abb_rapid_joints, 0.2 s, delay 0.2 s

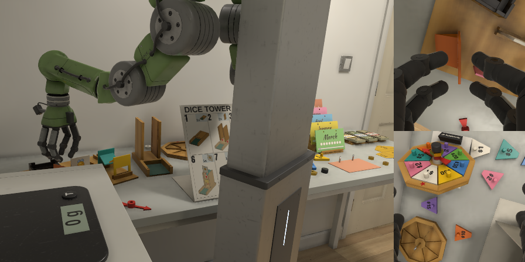R joints 74 -44 74 99 125 141 -117, 174 -530 314, 9 -33 -94, -97 18 -16, 126, tips 18 -74 147, 18 74 147, -18 74 147, -18 -74 147. L joints 3 -27 62 63 141 118 -118, 443 215 118, 3 -1 -100, 25 -97 1, 23, tips 19 20 147, 18 -20 146, -18 -20 147, -18 20 146. Torso joints 847. Base. Camera -418 687 460, 59 -77 -26, -78 -62 6
T_ROB_R: MoveAbsJ [74.4,-43.7,74.3,98.6,125.3,141.1,-117.2], vmax, fine, tool0;
T_ROB_R: g_MoveTo 126.1;
T_ROB_R: Set_thumb [18.4,-73.9,146.7];
T_ROB_R: Set_index [18.4,73.7,146.7];
T_ROB_R: Set_middle [-18.4,73.7,146.7];
T_ROB_R: Set_ring [-18.4,-73.7,146.7];
T_ROB_L: MoveAbsJ [3.1,-27.3,61.8,63.0,140.9,117.6,-118.1], vmax, fine, tool0;
T_ROB_L: g_MoveTo 23.5;
T_ROB_L: Set_thumb [18.7,19.8,146.6];
T_ROB_L: Set_index [18.4,-19.7,146.5];
T_ROB_L: Set_middle [-18.4,-20.1,146.7];
T_ROB_L: Set_ring [-18.4,20.1,146.4];
Set_torso [847.5];
Set_base [0.0,0.0,0.0];

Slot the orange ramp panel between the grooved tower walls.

T_ROB_R: MoveAbsJ [74.3,-43.7,74.3,98.6,125.3,141.0,-117.1], vmax, fine, tool0;
T_ROB_R: Set_index [18.4,73.6,146.7];
T_ROB_R: Set_middle [-18.4,73.6,146.7];
T_ROB_L: MoveAbsJ [3.0,-25.8,61.4,60.7,139.6,118.9,-118.3], vmax, fine, tool0;
T_ROB_L: g_MoveTo 23.6;
T_ROB_L: Set_thumb [18.7,19.4,146.3];
T_ROB_L: Set_index [18.4,-19.8,146.4];
T_ROB_L: Set_middle [-18.4,-19.3,146.9];
T_ROB_L: Set_ring [-18.4,19.9,146.3];
